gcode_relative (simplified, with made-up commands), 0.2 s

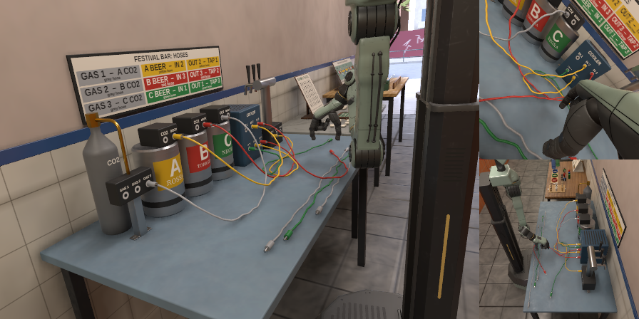R 239 -345 933, -1 -12 -99, 100 -8 0, 54, tips 20 6 149, 19 106 150, 8 52 90, -13 49 80. Base. Camera 130 1064 1309, 32 -90 -31, -95 -31 -9

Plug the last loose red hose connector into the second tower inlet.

G91 G1 X0.2 Y-9.3 Z-4.2 A2.8 B1.4 C-8.5 S41.6
M100 (thumb) 0.1 5.3 -7.0
M100 (index) 0.0 -6.5 -10.0
